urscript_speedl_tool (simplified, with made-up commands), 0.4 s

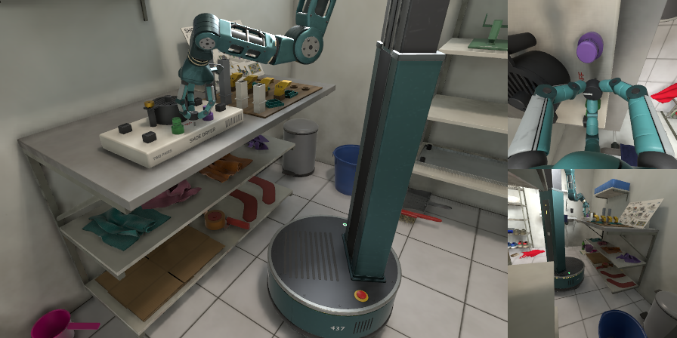R -184 308 866, -19 98 -1, 38 6 -92, 24, tips 0 -19 151, 18 10 151, -18 10 151. Base. Camera 1199, -1 50 86, 100 2 0

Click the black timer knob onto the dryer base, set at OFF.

speedl(in_tool([0.005, 0.002, 0.034, 0.00, 0.00, 0.00]), a=5)
rq_move(239)
set_thumb([0.000, 0.000, 0.000])
set_index([0.000, 0.000, 0.000])
set_middle([0.000, 0.000, 0.000])
set_base([0.000, 0.000, 0.000])
